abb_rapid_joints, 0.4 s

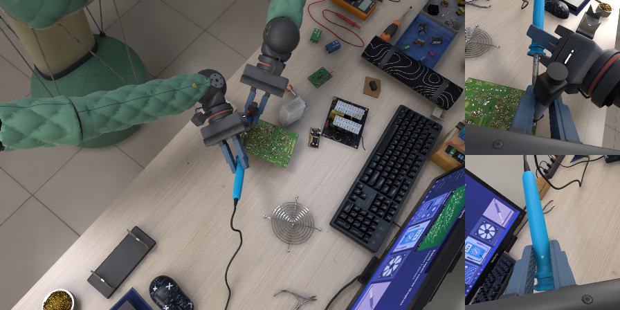R joints 102 23 -114 103 25 -92 -32, 916 -54 121, 89 -36 -29, -46 -70 -55, 19. L joints 99 46 -103 103 -67 29 -21, 848 56 137, 31 -76 -58, -92 -39 3, 18. Torso joints 473. Base. Camera 1111 -373 1036, -23 33 -92, 72 69 7
T_ROB_R: MoveAbsJ [102.0,23.2,-114.2,102.8,24.9,-91.5,-32.3], vmax, fine, tool0;
T_ROB_R: g_MoveTo 19.2;
T_ROB_L: MoveAbsJ [99.2,45.8,-103.0,103.3,-66.6,29.3,-21.4], vmax, fine, tool0;
T_ROB_L: g_MoveTo 17.9;
Set_torso [473.3];
Set_base [0.0,0.0,0.0];

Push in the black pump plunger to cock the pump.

T_ROB_R: MoveAbsJ [101.9,23.3,-114.0,102.8,25.1,-91.4,-32.2], vmax, fine, tool0;
T_ROB_R: g_MoveTo 0.5;
T_ROB_L: MoveAbsJ [99.1,45.7,-103.1,103.3,-66.9,29.0,-21.4], vmax, fine, tool0;
T_ROB_L: g_MoveTo 0.5;
